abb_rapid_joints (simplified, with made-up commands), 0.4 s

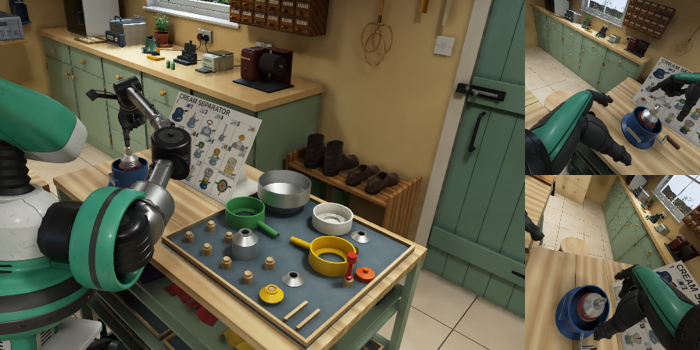R joints 112 3 -83 50 79 -68 26, 679 68 184, 0 2 -100, 92 40 1, 72, tips 15 -12 123, 16 106 124, 6 43 78, -10 40 66, -21 39 59. L joints 47 76 -26 113 84 -42 67, 577 242 171, 25 -78 -57, -95 -31 1, 96, tips 15 12 123, 23 -106 124, 6 -106 125, -10 -40 66, -21 -39 60. Torso joints 192. Base. Camera -562 -569 738, 88 13 -45, 17 -98 5
T_ROB_R: MoveAbsJ [111.8,3.4,-83.3,50.0,79.3,-67.8,25.6], v10, fine, tool0;
T_ROB_R: g_MoveTo 72.0;
T_ROB_R: Set_thumb [14.8,-12.4,122.7];
T_ROB_R: Set_index [15.5,105.9,123.7];
T_ROB_R: Set_middle [6.0,43.4,77.8];
T_ROB_R: Set_ring [-9.7,40.2,65.8];
T_ROB_R: Set_little [-21.1,38.8,59.3];
T_ROB_L: MoveAbsJ [46.6,75.8,-25.5,112.9,84.1,-42.0,66.9], v10, fine, tool0;
T_ROB_L: g_MoveTo 96.0;
T_ROB_L: Set_thumb [15.1,12.3,123.0];
T_ROB_L: Set_index [23.2,-105.6,124.3];
T_ROB_L: Set_middle [6.0,-106.2,125.3];
T_ROB_L: Set_ring [-10.3,-39.7,65.6];
T_ROB_L: Set_little [-21.1,-38.6,60.4];
Set_torso [192.3];
Set_base [0.0,0.0,0.0];

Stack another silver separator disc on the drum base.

T_ROB_R: MoveAbsJ [111.6,6.0,-83.4,53.9,78.9,-68.0,26.9], v40, fine, tool0;
T_ROB_R: g_MoveTo 61.4;
T_ROB_R: Set_thumb [14.8,-0.6,124.7];
T_ROB_R: Set_index [15.2,99.7,125.7];
T_ROB_R: Set_middle [5.8,43.7,74.1];
T_ROB_R: Set_ring [-9.8,40.1,65.2];
T_ROB_R: Set_little [-20.9,38.8,59.3];
T_ROB_L: MoveAbsJ [46.7,75.7,-25.6,113.0,83.9,-42.1,67.0], v10, fine, tool0;
T_ROB_L: Set_thumb [15.1,12.0,123.1];
T_ROB_L: Set_index [22.6,-105.7,124.2];
T_ROB_L: Set_middle [5.5,-106.2,125.3];
T_ROB_L: Set_ring [-10.4,-39.7,65.6];
T_ROB_L: Set_little [-20.6,-38.4,60.9];
Set_base [-0.1,0.0,0.0];
